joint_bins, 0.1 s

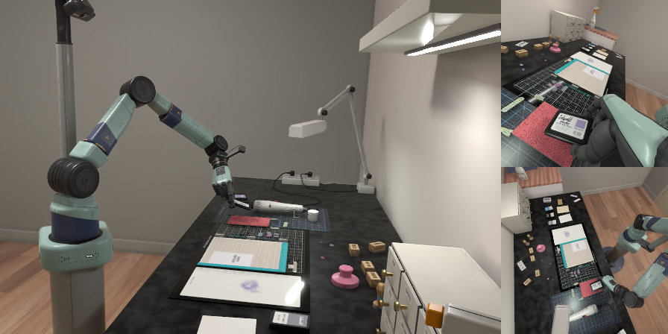R joints -121 45 -22 82 -26 71 150, -4 566 90, 17 29 -94, 89 -46 2, 38, tips 15 11 124, 15 82 126, 6 44 64, -9 41 57, -21 40 52. Camera 1474 -85 551, -88 43 -20, 43 90 4

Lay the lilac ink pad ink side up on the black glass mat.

139 123 130 131 127 128 106 60 128 128 128 128 128 128 128 128 128 128 128 128 128 128 128
